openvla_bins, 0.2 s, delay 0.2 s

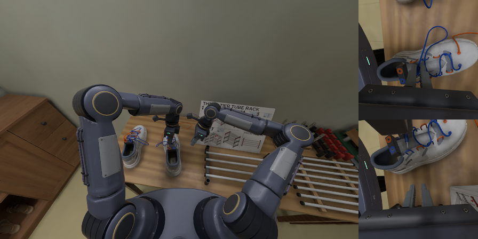R 78 129 681, -36 76 54, 18 -51 84, 13. L -54 127 687, -12 84 53, 19 -51 84, 8. Base. Head 0 49. Camera 1538, 0 -66 -75

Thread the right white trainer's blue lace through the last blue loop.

120 131 128 130 123 134 29 131 129 129 126 129 124 0 128 128 128 128 128
